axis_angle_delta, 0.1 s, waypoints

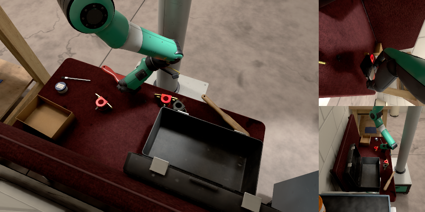R 88 -128 89, -23 -65 -72, 95 -31 -2, 26, tips 21 27 153, 22 92 154, 8 54 82. Camera 543 188 844, -46 -15 -88, -36 93 2

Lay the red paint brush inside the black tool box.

position: 2.4 2.5 2.8; rotation: 0.15 0.02 0.99 3.3; gripper: 1.1; thumb: 0.2 2.0 -0.4; index: 0.3 -2.0 -0.4; middle: 0.0 0.2 -0.3
